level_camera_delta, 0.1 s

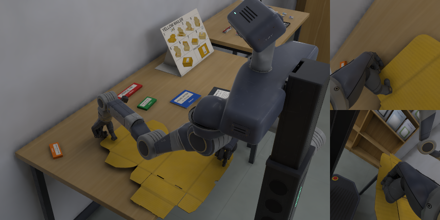R 252 1039 1121, -23 93 -30, -55 -38 -74, 0, tips 21 44 80, 18 47 124, 6 44 75, -10 40 66, -22 39 60. L -242 1030 1262, 25 94 -23, 69 -34 -64, 26, tips 16 -19 107, 16 -75 108, 6 -43 74, -10 -40 66, -21 -39 60. Base. Camera 1040, 0 57 82, 100 -1 0

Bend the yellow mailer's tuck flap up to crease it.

R500501500500500500500t500500500i500501500m500500501r500500500l500500500 L502500498500500500499t500500500i500500500m500500500r500500500l500500500 B500500500
